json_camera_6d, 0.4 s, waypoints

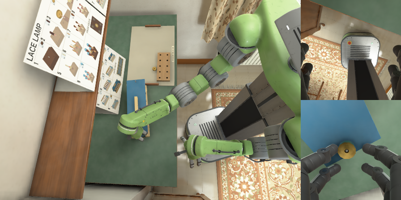R -75 188 1063, 8 33 94, 90 39 -21, 37, tips 19 -27 147, 18 26 147, -18 26 147, -18 -26 147. L 205 263 991, 7 33 94, -27 -90 34, 126, tips 18 74 147, 18 -74 147, -18 -74 147, -18 74 147. Base. Camera 1213, -8 -33 -94
{"right": {"position": [-0.075, 0.188, 1.063], "rotation": [0.437, -0.860, 0.265, 0.896, 0.389, -0.214], "gripper": 0.037, "thumb": [0.019, -0.027, 0.147], "index": [0.018, 0.026, 0.147], "middle": [-0.018, 0.026, 0.147], "ring": [-0.018, -0.026, 0.147]}, "left": {"position": [0.205, 0.263, 0.991], "rotation": [-0.960, 0.278, -0.022, -0.269, -0.902, 0.339], "gripper": 0.126, "thumb": [0.018, 0.074, 0.147], "index": [0.018, -0.074, 0.147], "middle": [-0.018, -0.074, 0.147], "ring": [-0.018, 0.074, 0.147]}, "base": [0.000, 0.000, 0.000]}

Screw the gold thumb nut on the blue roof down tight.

{"right": {"position": [-0.058, 0.187, 1.062], "rotation": [-0.497, -0.803, 0.329, 0.864, -0.494, 0.100], "gripper": 0.036, "thumb": [0.019, -0.026, 0.147], "index": [0.018, 0.026, 0.146], "middle": [-0.018, 0.026, 0.147], "ring": [-0.018, -0.026, 0.146]}, "left": {"position": [0.205, 0.263, 0.991], "rotation": [-0.960, 0.278, -0.023, -0.269, -0.902, 0.339], "gripper": 0.126, "thumb": [0.018, 0.074, 0.147], "index": [0.018, -0.074, 0.147], "middle": [-0.018, -0.074, 0.147], "ring": [-0.018, 0.074, 0.147]}, "base": [0.000, 0.000, 0.000]}
